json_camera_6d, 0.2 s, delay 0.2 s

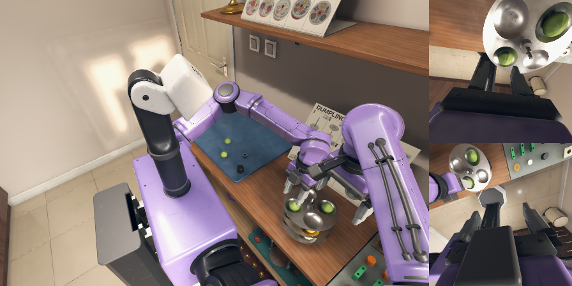R 285 130 517, 10 75 66, 43 56 -70, 94. L 271 179 774, -11 82 56, 51 53 -68, 46. Base. Camera 863, -10 -75 -66
{"right": {"position": [0.285, 0.130, 0.517], "rotation": [0.896, -0.355, 0.266, 0.432, 0.564, -0.704], "gripper": 0.094}, "left": {"position": [0.271, 0.179, 0.774], "rotation": [0.853, -0.213, 0.476, 0.510, 0.527, -0.679], "gripper": 0.046}, "base": [0.000, 0.000, 0.000]}

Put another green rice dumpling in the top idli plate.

{"right": {"position": [0.285, 0.130, 0.517], "rotation": [0.896, -0.355, 0.266, 0.432, 0.563, -0.704], "gripper": 0.094}, "left": {"position": [0.229, 0.104, 0.836], "rotation": [0.840, -0.243, 0.485, 0.536, 0.513, -0.671], "gripper": 0.046}, "base": [0.000, 0.000, 0.000]}
